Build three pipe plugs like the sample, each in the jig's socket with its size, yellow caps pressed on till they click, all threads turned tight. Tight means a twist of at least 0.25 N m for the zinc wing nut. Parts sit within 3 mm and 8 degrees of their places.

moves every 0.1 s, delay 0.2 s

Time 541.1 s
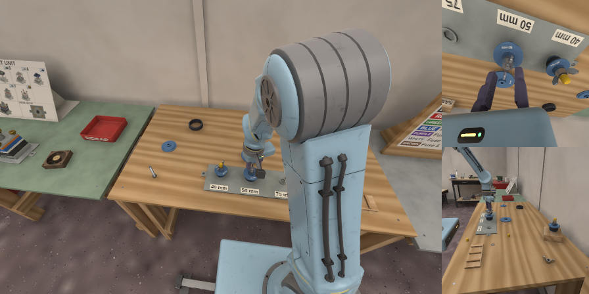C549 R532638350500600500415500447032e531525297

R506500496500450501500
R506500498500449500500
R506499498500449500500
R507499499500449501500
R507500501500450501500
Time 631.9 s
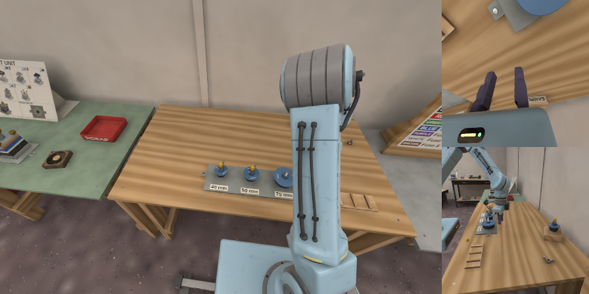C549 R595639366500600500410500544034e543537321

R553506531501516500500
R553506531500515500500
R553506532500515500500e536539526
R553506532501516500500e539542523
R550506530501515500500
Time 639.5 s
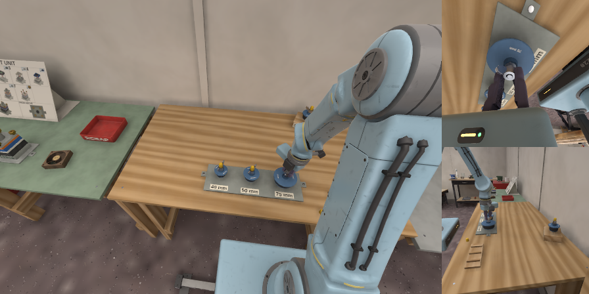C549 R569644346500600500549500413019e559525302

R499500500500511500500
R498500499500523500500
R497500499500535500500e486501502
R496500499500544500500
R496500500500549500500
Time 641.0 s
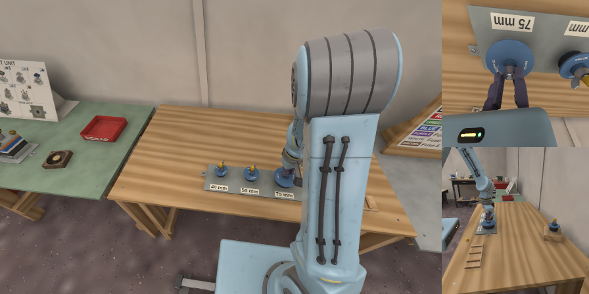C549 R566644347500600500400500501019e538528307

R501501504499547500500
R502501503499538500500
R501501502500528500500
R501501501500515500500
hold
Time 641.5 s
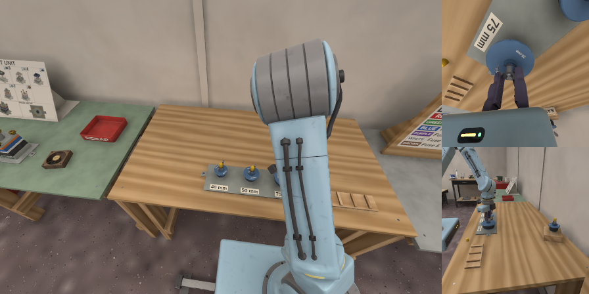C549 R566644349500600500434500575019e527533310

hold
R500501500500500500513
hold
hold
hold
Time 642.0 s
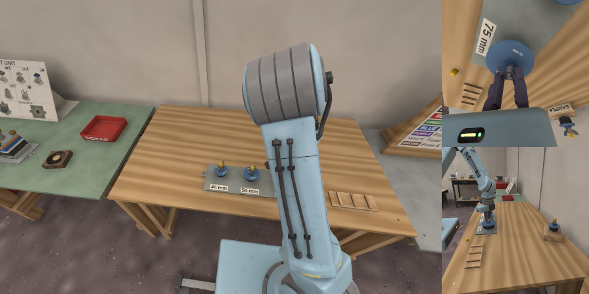C549 R566644349500600500441500581022e526534310

R500499500500496500500
R496491500500476500500
R493484500500455501500
R495484497501446501500e521483479
R497489494501445500500
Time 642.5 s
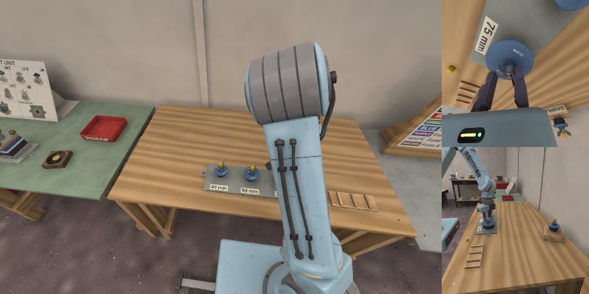C549 R565642349500600500423500564032e531530306

R498494492500445500500
R500498493500448500500
R502500494500449500500
R503500493501450500500
R504500494501450501500
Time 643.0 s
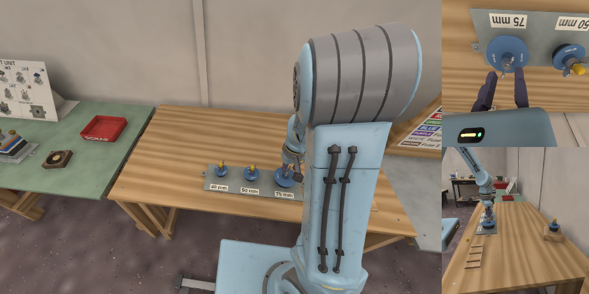C549 R564638347500600500403500477032e540524300

R505500496500451501500e514497496
R506500497500451500500e512498497
R506500497501450500500e513498497
R507499498501450500500
R506501500500453500500
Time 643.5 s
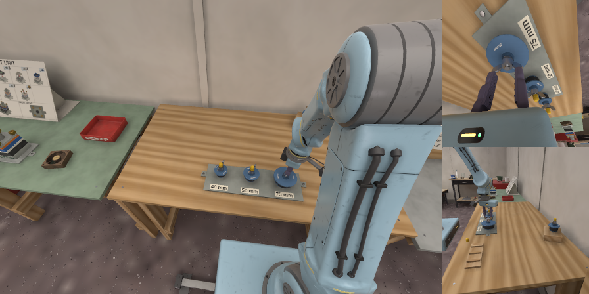C549 R566638344500600500462500408032e549522297

R504508501500471500500
R502513500
R500510500
R500503500
hold
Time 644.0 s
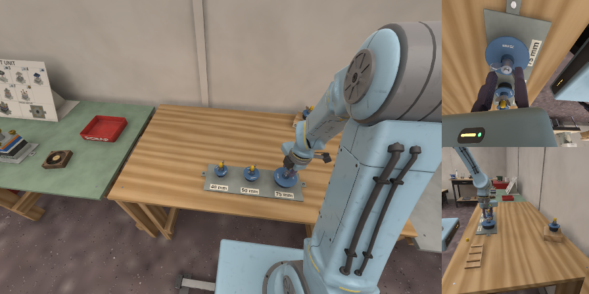C549 R569641343500600500525500403032e554523299

hold
R497500500500523500500
R494500500500547500500
R492500501499556500500
R493500502499555500500e479503505
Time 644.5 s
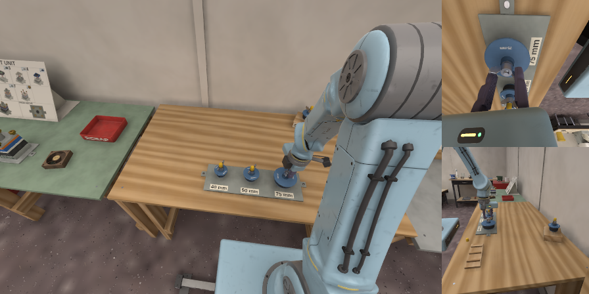C549 R568642344500600500501500400032e553523300

R493501504500556500500e477504505
R494501505500555499500e478505506
R496500506499555500500e478506507
R497500507499555500500
R499501508499556500500
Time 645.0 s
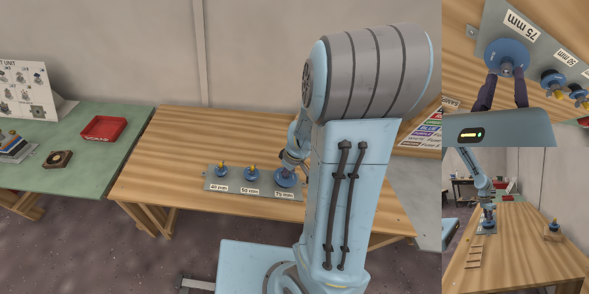C549 R565642345500600500414500450032e543525302

R500501508500555499500
R502501507500555499500e474512510
R503501507499555500500e473515512
R505501506499555500500e474517513
R506501505500556500500e474518513
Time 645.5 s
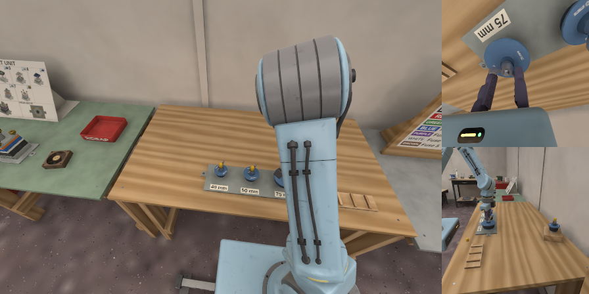C549 R565642350500600500419500558032e527532308

R507501503500555500500
R507500502499547500500
R502497501500509500500
R496493499500467500500
R494490496500447500500e523478480
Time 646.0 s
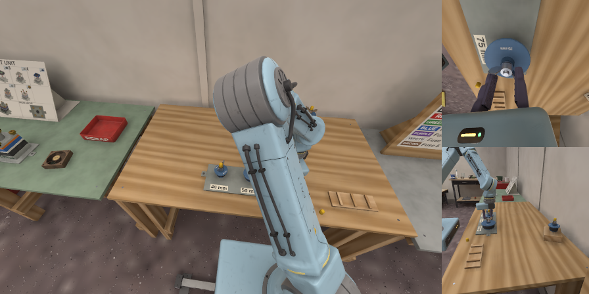C549 R568642351500600500487500599032e517539313

R493491496501443500500e524479480
R494495494501444500500
R496498493500444500500
R498499493500445500500
R499499493500444500500
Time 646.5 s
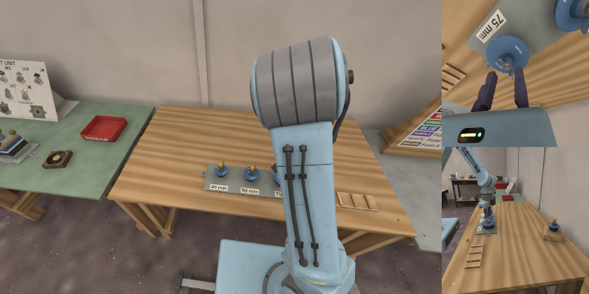C549 R564638349500600500411500545032e528530305

R500500493500445500500e521492491
R502500493500445501500e519494492
R504500493500445501500e519494493
R505499494501445501500e520494494
R506500496501445500500e519495495
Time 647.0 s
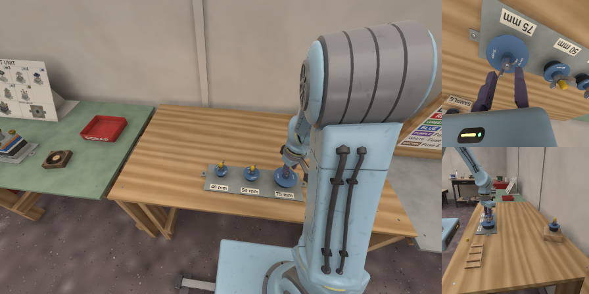C549 R565638345500600500417500444032e541524299

R507500497501445500500e517497496
R507500498500444500500
R507501499500449500500
R505507500500468501500
R502513500500489501500
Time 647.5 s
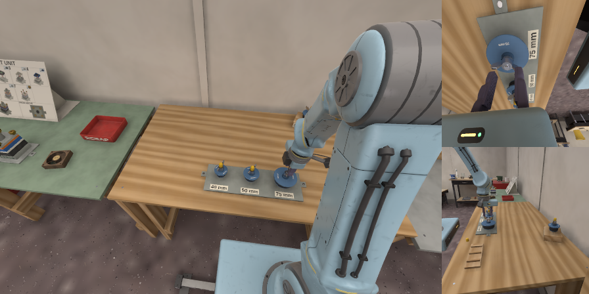C549 R568638344501600500507500400032e551522297

R500510500
hold
R500500500
hold
R499500501500504500500
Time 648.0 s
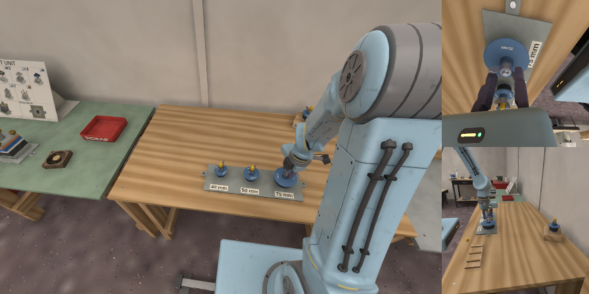C549 R569642343500600500525500403032e554524300

R496500500500524500500
R494500500500544500500
R493500501500553499500e479502503
R493500502499555499500e477504504
R493500504499556500500e478505505
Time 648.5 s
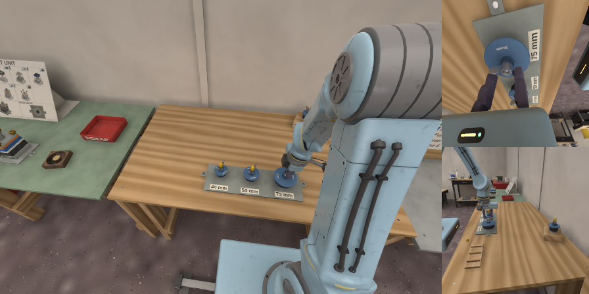C549 R567642344500600500480500402032e551524300

R495501505500556500500e478506506
R496501506500555499500
R497501507499555500500
R498501508499556500500
R500501508499556500500e473512510
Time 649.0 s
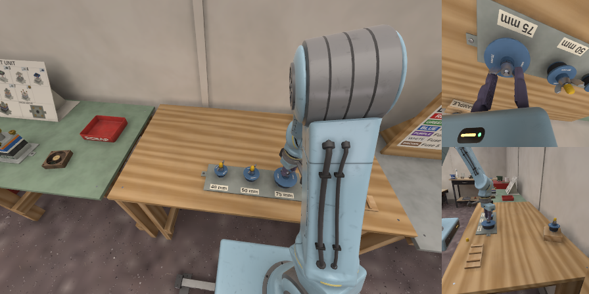C549 R564642347500600500402500478032e537527304

R502500507499556500500e471514511
R503500507500555500500
R505501506500556499500
R506501505499555499500
R507501504499555500500e474522516
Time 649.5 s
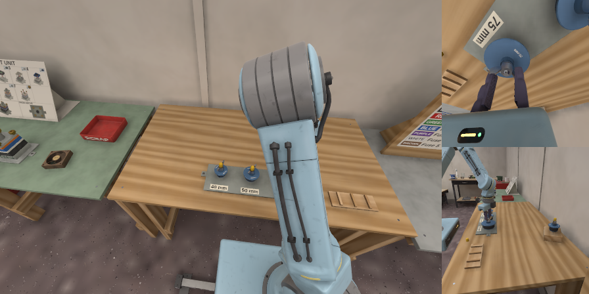C549 R565642350500600500426500567032e525533308

R507500502500547500500e477520513
R501497501500509500500e496503500
R496493499500466500500
R494491496500447501500
R493491495501443501500e527476480
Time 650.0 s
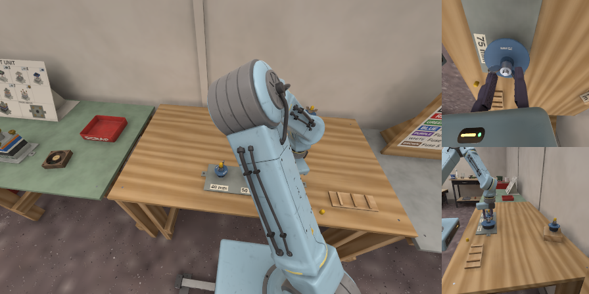C549 R567641351500600500474500597032e515540313

R495495494501444500500
R496498493500445500500
R498499493500444500500
R499499493501444500500
R500500493501445500500e522491491
